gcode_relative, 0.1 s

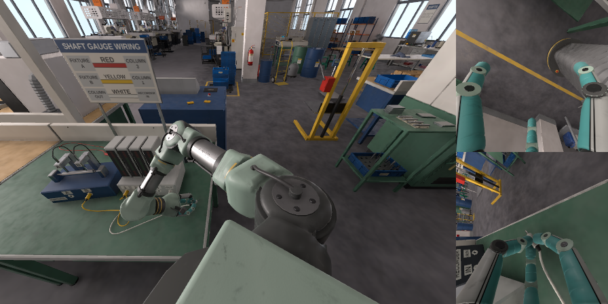R 395 -319 37, -28 -71 -64, 24 60 -76, 5, tips 0 -8 145, 11 4 146, -12 4 146. L 399 356 359, 0 0 -100, 0 -100 0, 142, tips 0 82 147, 71 -41 147, -71 -41 147. Base. Head -60 40. Camera 69 -72 652, 38 -66 -64, -87 -50 0

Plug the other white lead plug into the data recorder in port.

T1 G91 G1 X0.0 Y0.0 Z0.0 A0.0 B0.0 C0.0 S0.0
T1 M100 (middle) 1.2 0.3 -0.1
